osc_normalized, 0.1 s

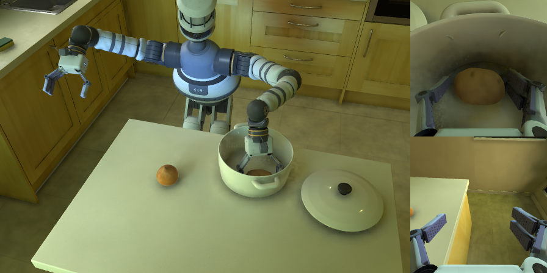R 569 -320 218, 83 5 -56, 7 -100 0, 120. L 612 375 30, 46 18 -87, 37 -93 0, 107. Camera 1428 448 945, -71 -22 -67, -28 96 -2

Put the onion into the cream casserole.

[0.000, 0.000, 0.000, 0.000, 0.000, 0.000, -1.00, -0.011, -0.006, 0.069, 0.000, 0.000, 0.000, -0.78]
